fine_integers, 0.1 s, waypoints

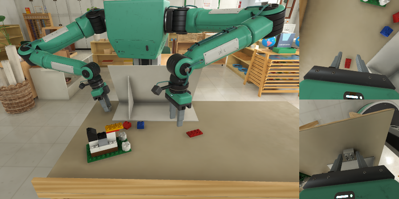R 357 -94 763, -6 27 -96, -98 -20 1, 44. L 520 288 846, 0 0 -100, -81 -58 0, 46. Base. Camera 1081 336 1211, -86 -23 -45, -25 97 -1
35695,-9371,76330,-22867,18671,3273,4413,52000,28815,84593,27942,-14356,45,4577,0,0,0

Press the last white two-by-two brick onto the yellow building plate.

35888,-9320,76930,-22998,18535,3201,1674,52003,28818,84593,27941,-14357,-67,4577,-39,-28,-3
